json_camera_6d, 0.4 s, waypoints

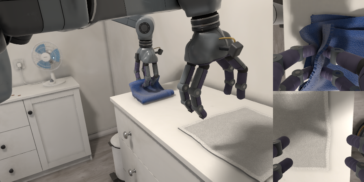R 199 22 556, 25 90 37, -89 36 -28, 99, tips 22 -59 176, 22 59 176, -22 59 176, -22 -59 176. L 47 -39 1066, 3 90 43, 51 36 -78, 6, tips 22 13 175, 22 -12 174, -22 -14 175, -22 12 174. Camera 1313, -10 -94 -31
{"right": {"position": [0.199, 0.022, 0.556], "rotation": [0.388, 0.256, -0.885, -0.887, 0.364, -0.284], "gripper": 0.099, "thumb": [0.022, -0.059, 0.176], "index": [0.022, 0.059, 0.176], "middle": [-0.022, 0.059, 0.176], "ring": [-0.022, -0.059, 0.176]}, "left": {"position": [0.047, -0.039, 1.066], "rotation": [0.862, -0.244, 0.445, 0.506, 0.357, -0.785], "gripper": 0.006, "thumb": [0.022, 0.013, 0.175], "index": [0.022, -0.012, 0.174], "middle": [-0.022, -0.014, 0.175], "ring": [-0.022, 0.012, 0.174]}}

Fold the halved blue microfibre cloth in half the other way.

{"right": {"position": [0.198, 0.022, 0.555], "rotation": [0.388, 0.256, -0.885, -0.887, 0.364, -0.284], "gripper": 0.100, "thumb": [0.022, -0.059, 0.176], "index": [0.022, 0.059, 0.176], "middle": [-0.022, 0.059, 0.176], "ring": [-0.022, -0.060, 0.176]}, "left": {"position": [0.047, -0.039, 1.066], "rotation": [0.862, -0.244, 0.445, 0.506, 0.357, -0.785], "gripper": 0.016, "thumb": [0.022, 0.017, 0.176], "index": [0.022, -0.017, 0.176], "middle": [-0.022, -0.016, 0.176], "ring": [-0.022, 0.018, 0.176]}}
